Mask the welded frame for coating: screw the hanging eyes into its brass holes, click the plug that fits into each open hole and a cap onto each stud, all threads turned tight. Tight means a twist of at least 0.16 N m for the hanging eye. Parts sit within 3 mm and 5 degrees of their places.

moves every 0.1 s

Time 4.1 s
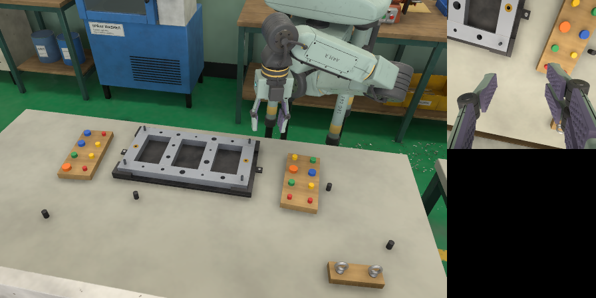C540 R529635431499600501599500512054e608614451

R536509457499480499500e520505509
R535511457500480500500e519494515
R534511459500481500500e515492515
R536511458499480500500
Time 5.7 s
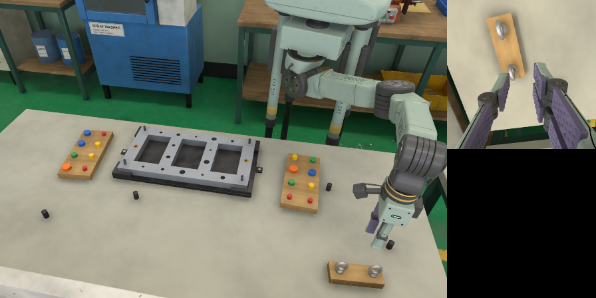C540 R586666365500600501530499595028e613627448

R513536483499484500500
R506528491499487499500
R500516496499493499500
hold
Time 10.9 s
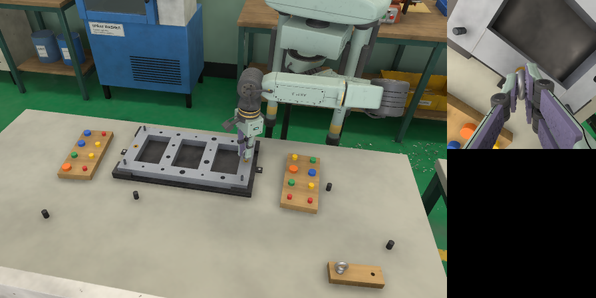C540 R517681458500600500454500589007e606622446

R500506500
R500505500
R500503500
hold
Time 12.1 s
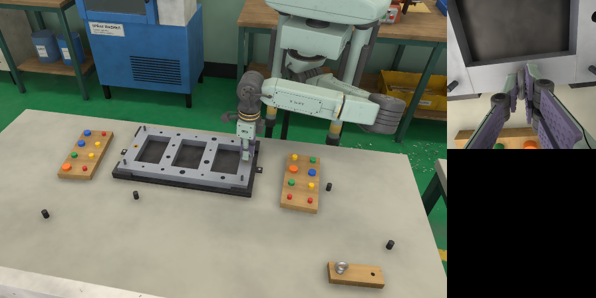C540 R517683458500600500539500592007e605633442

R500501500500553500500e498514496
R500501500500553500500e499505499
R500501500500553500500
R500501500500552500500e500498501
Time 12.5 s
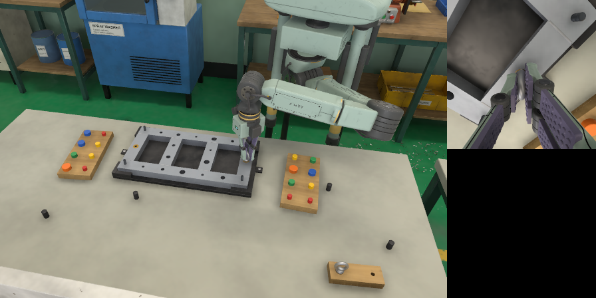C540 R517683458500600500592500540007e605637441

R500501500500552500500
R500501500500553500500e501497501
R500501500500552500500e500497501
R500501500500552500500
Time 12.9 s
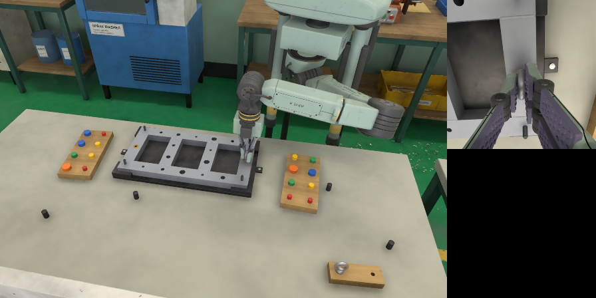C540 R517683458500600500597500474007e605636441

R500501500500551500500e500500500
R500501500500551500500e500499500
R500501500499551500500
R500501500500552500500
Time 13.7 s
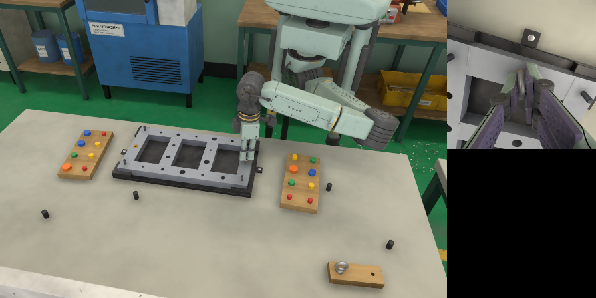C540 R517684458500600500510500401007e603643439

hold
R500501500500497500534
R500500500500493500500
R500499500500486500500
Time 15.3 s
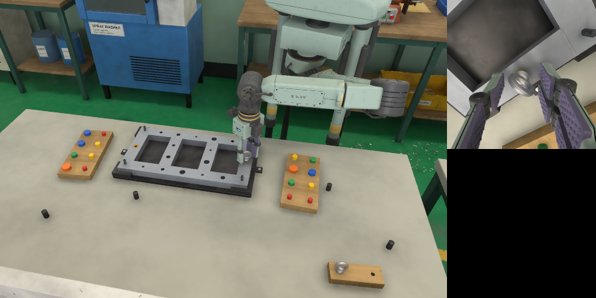C540 R517684458500600500574500567042e606622446

R500500500500443500500e500503499
R500500500500442500500e501497501
R500500500500442500500e500502499
R500500500500442500500e500500500
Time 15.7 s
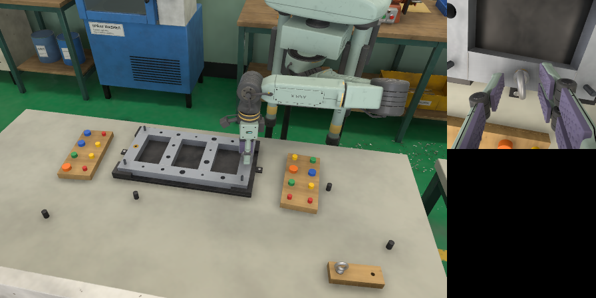C540 R517683458500600500501500600042e606622446

R500500500500442500500e500504499
R500500500500444500500e500499501
R500500500500443500500e500501500
R500500500500443500500e500497501
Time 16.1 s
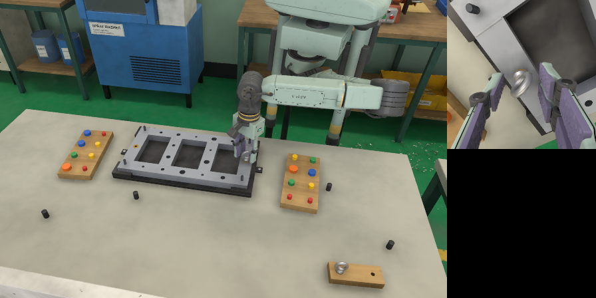C540 R517684458500600500420500560042e607622446

R500500500500442500500e500500500
R500500500500443500500e500502499
R500500500500443500500e500500500
R500500500500443500500e500502499
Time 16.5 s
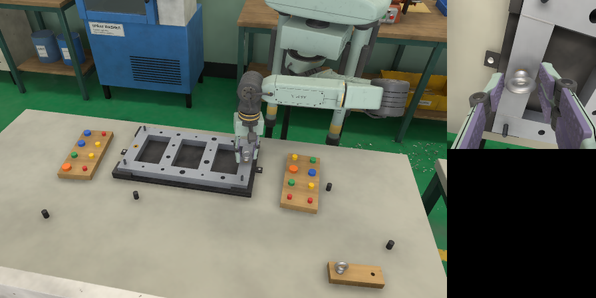C540 R517684458500600500400500492042e607622446

R500500500500442500460e500500500
R500500500500442500460
R500500500500446500460
R500500500500468500500
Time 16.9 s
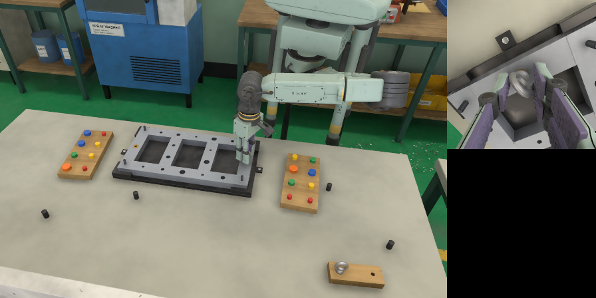C540 R517684458500600499442499418024e607618448

R500500500501491500500
R501500500501505500500
R501500500500512500500e501509496
R500499500499521500500
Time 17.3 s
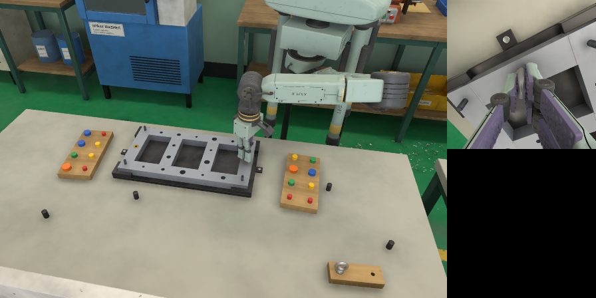C540 R517684458500600500439500421008e607618448

R500499500500531500500
R500499500500542500500
R500499499500551500500
R500499499500555500500e498528489
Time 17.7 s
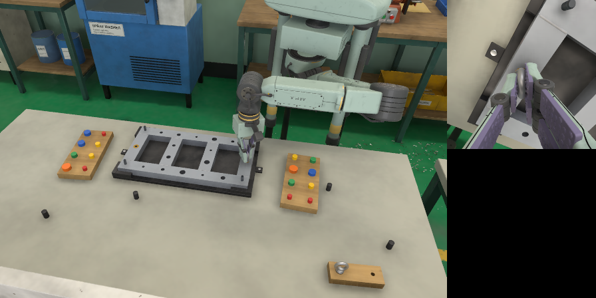C540 R517684458500600500403500477007e606625445

R500499500500555500500
R500499500500555501500
R499499500500557501500
R499499500500556500500e497511496
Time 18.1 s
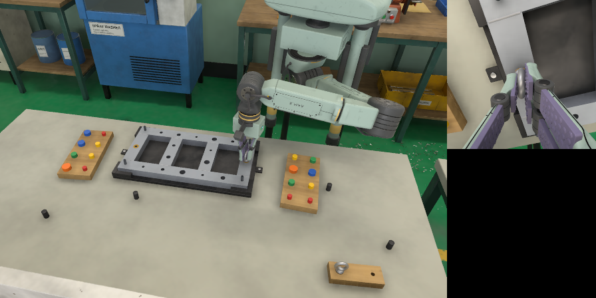C540 R517684458500600500411500545007e605636441

R499499500500556500500e499505498
R499499500500556501500e500502500
R499499500500556501500e501498501
R499499500500556500500e500498500
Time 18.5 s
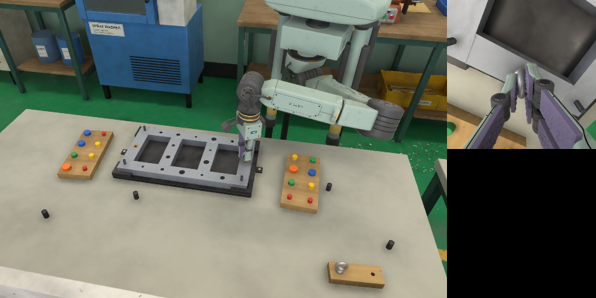C540 R517684458500600500471500596007e605637441

R499499500500557500500e501496501
R500499501500557500500
R500499501500556500500e501497501
R500499500500555500500e500500500
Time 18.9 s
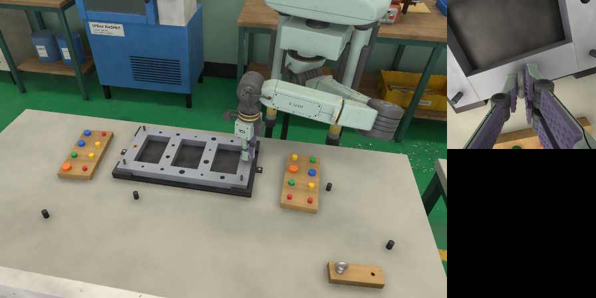C540 R517684458500600500558500581007e605637441

R500499500500555500500e501497501
R500499500500555500500e500500500
R500499501500555500500e499503499
R500499501500555500500e500497501
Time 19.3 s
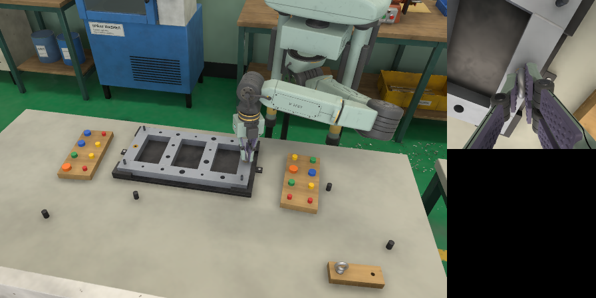C540 R517684458500600500599500516007e605637441

R500499500500557500500
R501499500500557500500e501498501
R501499500500557500500e500501500
R501499500500556500500e500497501
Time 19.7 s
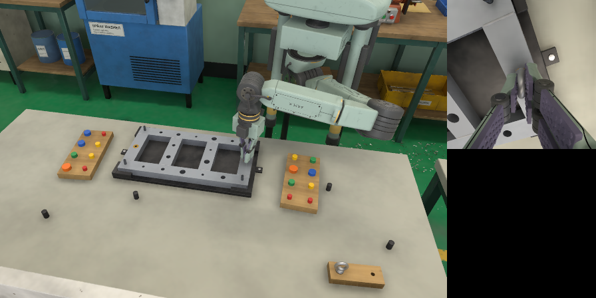C540 R517684458499600500579501438007e605637441

R500499500500556500500e499499500
R501499500500556500500
R501499500500552500500
R500499500499533500500
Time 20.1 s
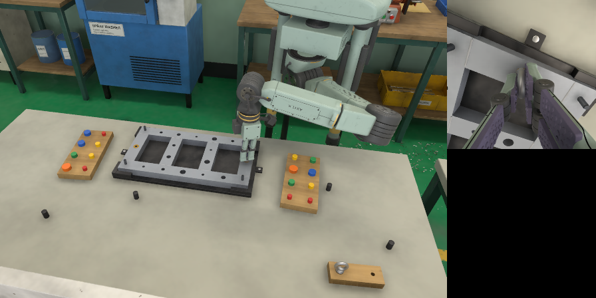C540 R517684458500600501515501401007e604640440

R500499500499513500500
hold
hold
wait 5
R500498500500497500535
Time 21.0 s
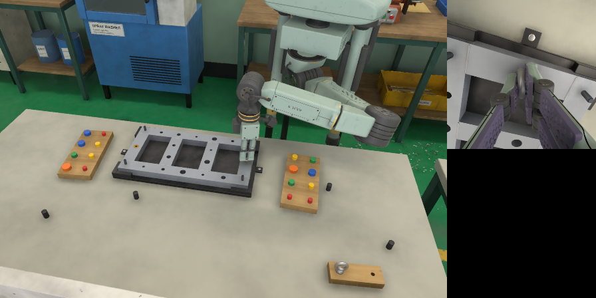C540 R517684458500600500511500401007e603642440

R500498500500493500500
R500498500500487500500
R500500500500478500500
R500501500500463500500
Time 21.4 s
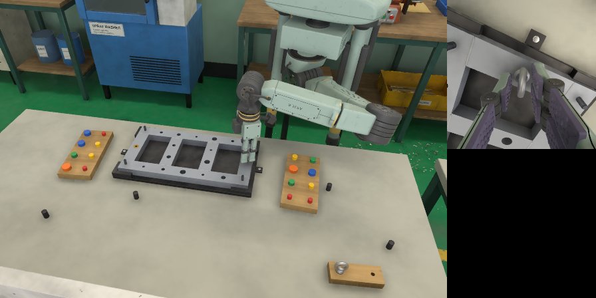C540 R517683458500600500524500403024e604639440

R500500500500450500500e505477507
R500500500500444500500
R500499500500442500500
R500500500500443500500
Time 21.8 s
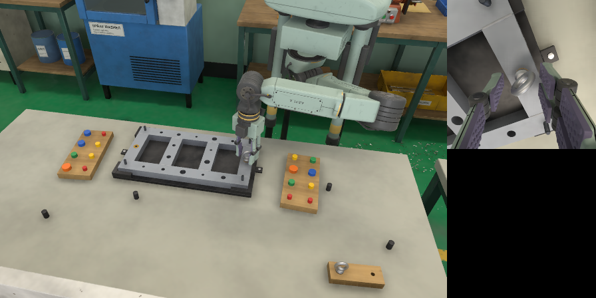C540 R517684458500600500587500451043e605630443

R501500500500443500500
R501500500500442500500e503486506
R500500500500443501500e502492504
R499500500500444501500e501498501
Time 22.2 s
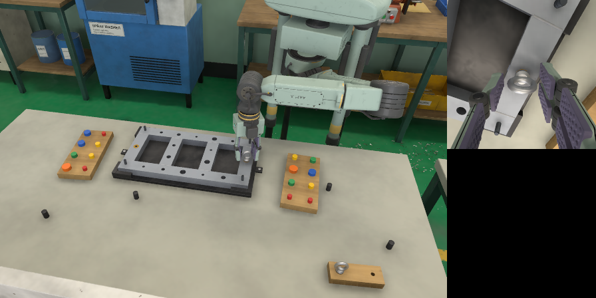C540 R517684458500600500597500523043e606623446

R500500500500444500500e500498501
R500500500500443500500e500500500
R500500500500442500500e501498501
R500499500500443500500e501500500
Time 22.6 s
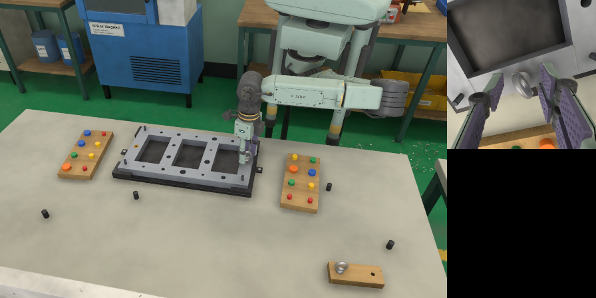C540 R517684458500600500540500592043e606622446

R500500500500443500500e501499500
R500500500500443500500e500505498
R500500500500443500500e501500500
R500500500500442500500e500502499
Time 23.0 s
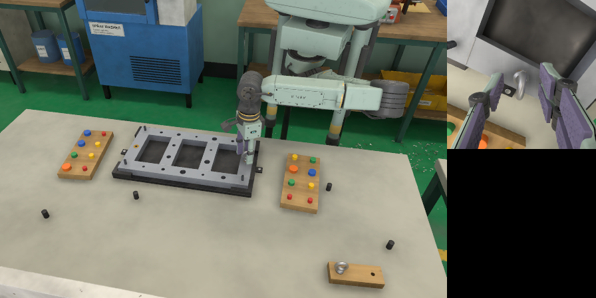C540 R517684458500600500461500592043e606623446

R500500500500442500500e501495502
R500500500500443500500e500501500
R500500500500442500500e500500500
R500500500500444500500e500504498
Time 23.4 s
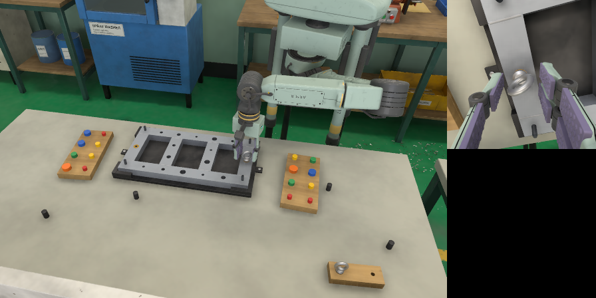C540 R517684458500600500405500532043e606622446

R500500500500443500500e500498501
R500500500500443500500e500500500
R500500500500443500460
R500500500500442500460e500493503
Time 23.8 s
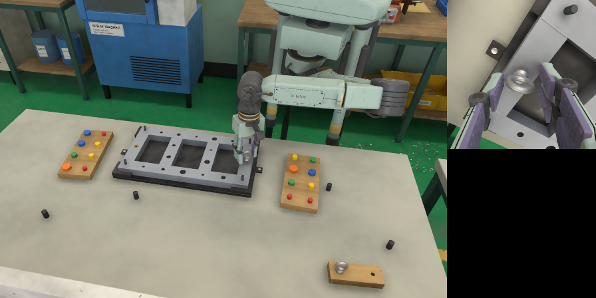C540 R517684458500600500412500452042e607621447

R500500500500448500460e500498501
R500500500500468500464
R500500500500491500500
R500500500500505500500
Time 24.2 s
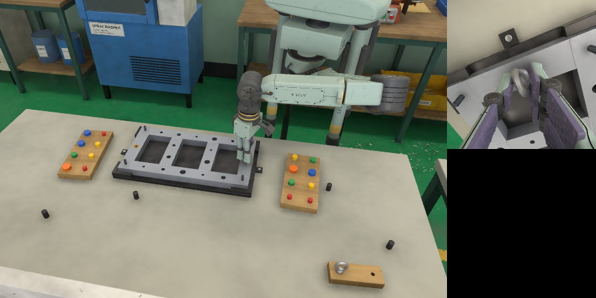C540 R517684458500600500445500416019e606620447

R501500500500512500500
R500500499500521500500
R500500499500531500500e499516493
R500500499500543500500
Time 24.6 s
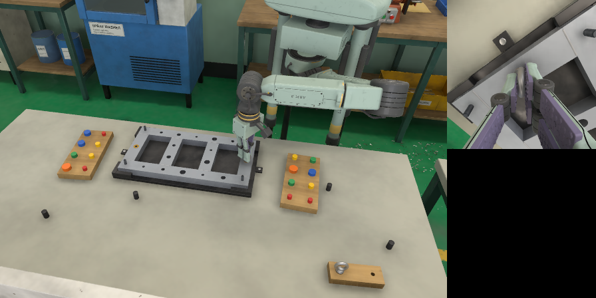C540 R517684458500600500424500435007e606624445

R500500499500551500500e499516494
R500500499500554500500
R500500499500556500500
R500500499500557500500
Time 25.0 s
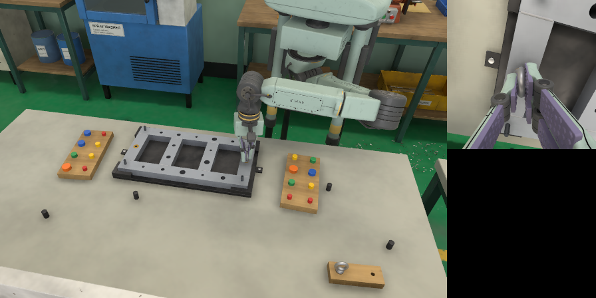C540 R517684458500600500400500506007e606631443

R499500500500557500500
R499500500500556500500e497515495
R499500500500556500500e499502499
R499500500500555501500e501498501
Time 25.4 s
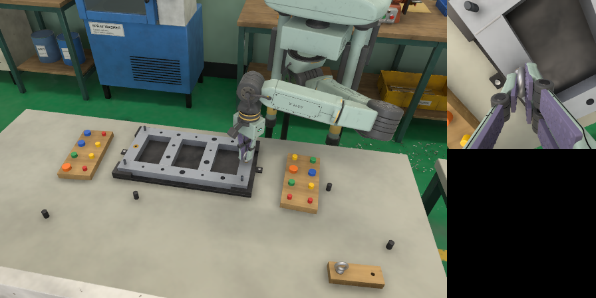C540 R517684458500600500435500576007e605637441

R498500500500557501500e500501500
R498500500500557500500e499498500
R499500501500555500500
R499500501500556500500e500498500
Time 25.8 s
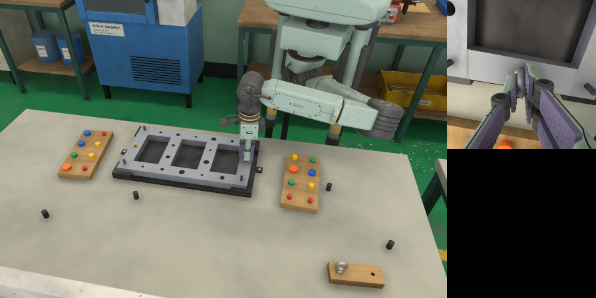C540 R517684458500600500501500600007e604637441

R499500501500556500500e500498500
R499500501500556500500e501492502
R499500501500556500500
R499500501500556500500e500499500
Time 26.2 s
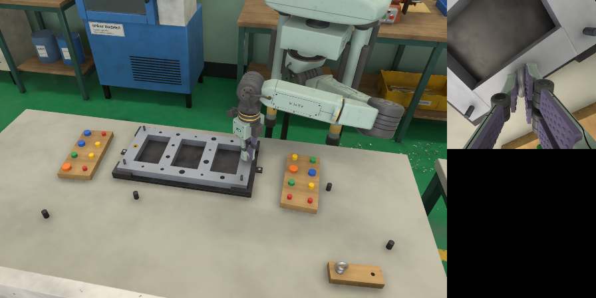C540 R517684458500600500580500560007e605637441

R500500501500556500500e500497501
R500500501500556500500e500501500
R500500501500556500500e500500500
R500500501500555500500
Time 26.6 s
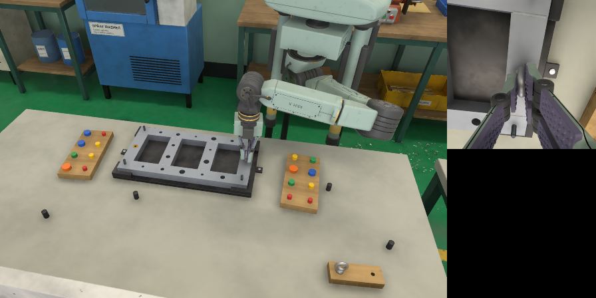C540 R517684458500600500599500484007e604637441

R501500501500556500500e501498501
R501500501500557500500e500499501
R502500501500557500500e500503500
R501500501500556500500e500501500
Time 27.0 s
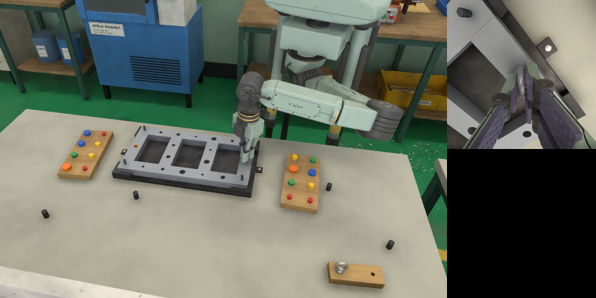C540 R516684458500600500557500418007e604638441

R501500501500552500500
R501500500500533500500
hold
hold
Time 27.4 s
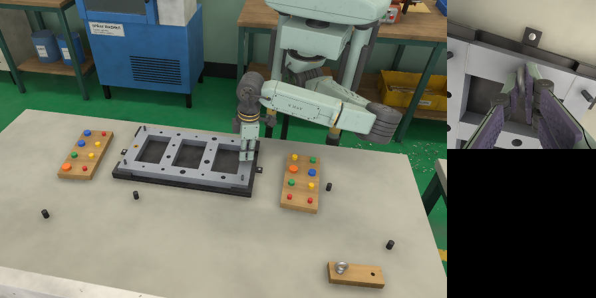C540 R516684458500600500510500401007e604639440

hold
R501500500500497500535
R501500500500493500500
R501500500500486500500
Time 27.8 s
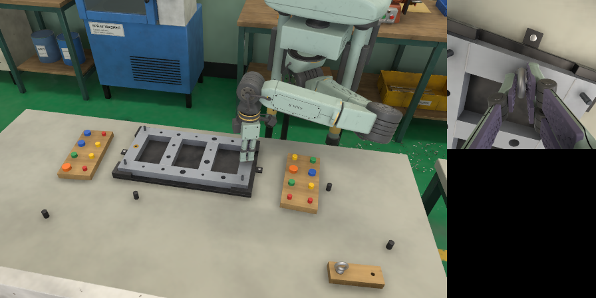C540 R517684458500600500517500401015e604639440

R500500500500477500500
R500500500500463500500e503480506
R500499500500450500500
R500499500500444500500
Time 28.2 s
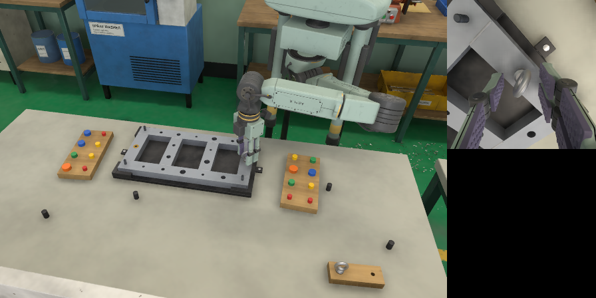C540 R517684458500600500560500420042e605632442

R500500500500442500500
R500500500500442500500
R500500500500442500500
R500500500500443501500e502493504
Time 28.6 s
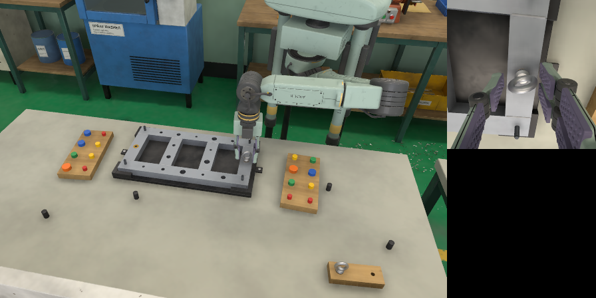C540 R517684458500600500600500490042e606622446

R500500500500442501500e502505499
R500500500501443501500e501504499
R500500500501443500500e500502499
R500500500500442500500e500498501
